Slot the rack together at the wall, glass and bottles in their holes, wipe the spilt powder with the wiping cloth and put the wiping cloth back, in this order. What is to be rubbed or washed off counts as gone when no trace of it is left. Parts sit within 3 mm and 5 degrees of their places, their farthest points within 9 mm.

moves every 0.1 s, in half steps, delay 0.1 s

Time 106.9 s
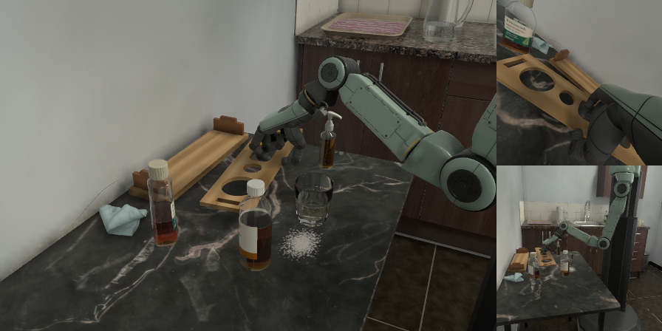C528 R511620483499600500408499539013t522534629i523577631m508555576r486552567e590590414

R410454542498508504500
R406466543500508506500
R404476544500508506500
R408488549500506506500
R417500552501504504500
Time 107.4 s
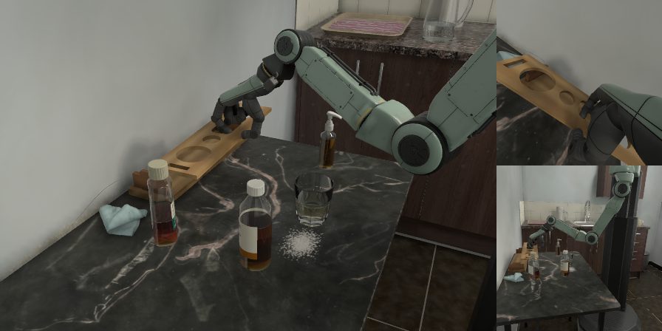C528 R483610497496600498411497546013t522534629i523577631m508555576r486552567e572579430

R438512542501504504500
R465524525
R488524508
R499512501
hold
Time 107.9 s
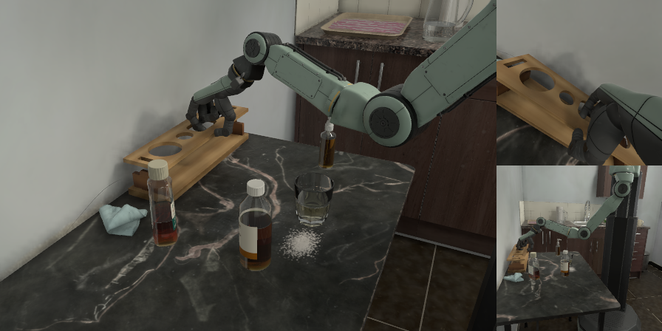C528 R474614503495600498412496547013t522534629i523577631m508555576r486552567e566574434

hold
R501514501500500503500
R503526503t502513495i503485493
R504520502499500501500t502512495i503486493
hold
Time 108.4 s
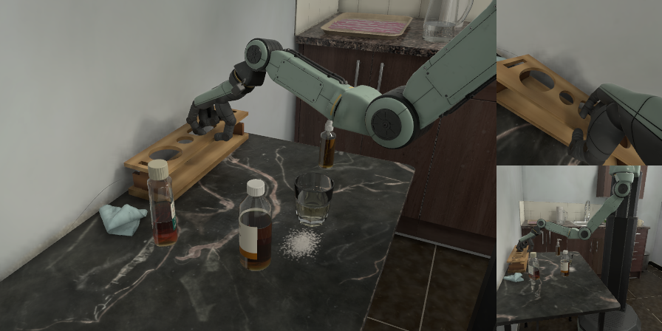C528 R474618504494600498412495547013t522534629i523577631m508555576r486552567e566574434

Rt501511495i502487493
Rt501511496
Ri502487494
hold
Rt501510496i502488494
